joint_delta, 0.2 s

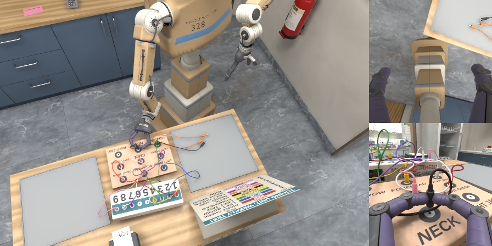R joints 30 35 -124 61 -35 -106 -64, 248 -577 59, 60 -80 -4, -80 -60 -1, 5, tips 0 -11 130, 0 10 131. L joints 117 -15 -103 77 -76 30 -88, 347 -18 348, 0 0 -100, 0 -100 0, 126, tips 0 75 146, 0 -74 147. Torso joints 690. Base. Camera 781 -765 1310, -35 33 -88, 65 76 3

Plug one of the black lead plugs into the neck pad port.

R498492496485503511500495t500508496i500489494 L500499500499500500500500 B500500500
